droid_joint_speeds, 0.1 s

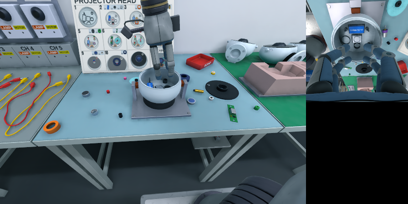R joints -26 -2 109 -10 78 29, 660 128 883, 0 -18 -98, 100 -1 0, 32, tips 18 -24 147, 18 24 147, -18 23 146, -18 -24 147. Torso joints 95. Base. Head -4 43. Camera 317 184 1071, 73 -5 -68, -7 -100 0

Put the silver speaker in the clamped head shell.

[-0.04, 0.03, -0.07, 0.02, 0.07, 0.16, 0.74, 0.000, -0.017, 0.002, 0.000, 0.022, 0.004, 0.000, 0.018, 0.000, 0.000, -0.018, -0.001, 0.000, 0.000, 0.000, 0.00, 0.00, 0.00]
